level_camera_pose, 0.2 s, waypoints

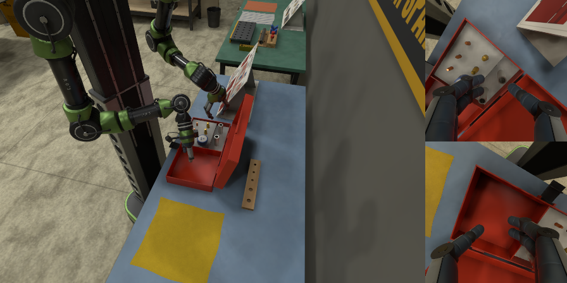R -104 825 682, 0 100 0, -29 0 96, 40, tips 0 -29 145, 12 28 147, -12 28 147. L 18 799 917, 0 100 0, 93 0 36, 40, tips 0 29 145, 12 -28 147, -12 -28 147. Base. Camera 947, 0 74 68, 100 0 0
R474706420500600500471500596040t500500500i500500500m500500500 L505700479500600500593500536040t500500500i500500500m500500500 B500500500

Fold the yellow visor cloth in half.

L504700479500600500593500536040 B508471429
